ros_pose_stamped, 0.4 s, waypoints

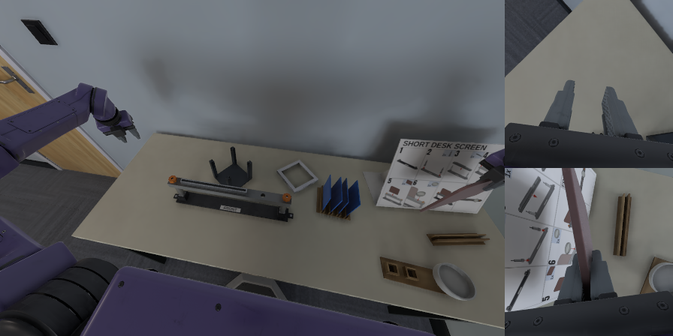R 517 -627 276, 17 -36 -92, -90 -43 0, 11. L 546 583 243, 28 20 -94, 59 -81 0, 38. Base. Camera 124 13 707, 60 11 -79, 18 -98 0
right_pose: {position: {x: 0.5169, y: -0.6267, z: 0.2756}, orientation: {x: 0.828, y: -0.523, z: 0.172, w: 0.108}}
right_gripper: {position: 0.0114}
left_pose: {position: {x: 0.5455, y: 0.5832, z: 0.2432}, orientation: {x: -0.935, y: -0.307, z: -0.167, w: 0.053}}
left_gripper: {position: 0.0384}
base: {forward: 0.0000, left: 0.0000, turn_left: 0.000}

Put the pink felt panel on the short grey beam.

right_pose: {position: {x: 0.5412, y: -0.4535, z: 0.3308}, orientation: {x: 0.927, y: -0.317, z: 0.190, w: 0.064}}
right_gripper: {position: 0.0012}
left_pose: {position: {x: 0.5455, y: 0.5832, z: 0.2433}, orientation: {x: -0.935, y: -0.307, z: -0.167, w: 0.052}}
